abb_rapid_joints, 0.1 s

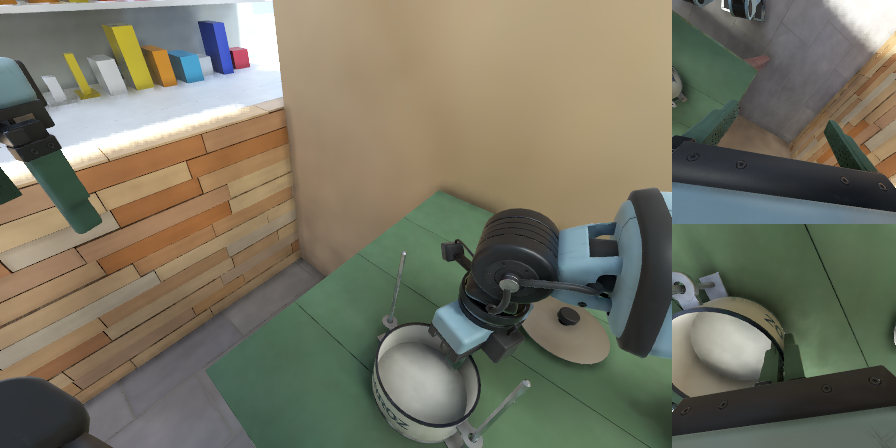R joints 136 20 -110 104 -82 72 33, 475 -55 35, 0 0 -100, 74 -68 0, 3. L joints 38 111 28 123 -53 103 -138, 327 376 288, 0 0 -100, 0 100 0, 110. Torso joints 318. Base. Head 22 40. Camera 221 32 449, 72 29 -64, 37 -93 0
T_ROB_R: MoveAbsJ [135.8,20.1,-110.1,103.7,-81.5,72.1,32.8], vmax, fine, tool0;
T_ROB_R: g_MoveTo 3.4;
T_ROB_L: MoveAbsJ [38.4,111.5,27.7,123.3,-52.9,103.3,-137.8], vmax, fine, tool0;
T_ROB_L: g_MoveTo 110.0;
Set_torso [318.1];
Set_base [0.0,0.0,0.0];
Set_head [21.9,39.6];

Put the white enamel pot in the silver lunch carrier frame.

T_ROB_R: MoveAbsJ [135.8,20.1,-110.2,104.0,-81.6,72.1,33.0], vmax, fine, tool0;
T_ROB_R: g_MoveTo 29.4;
Set_base [-0.2,0.0,0.0];
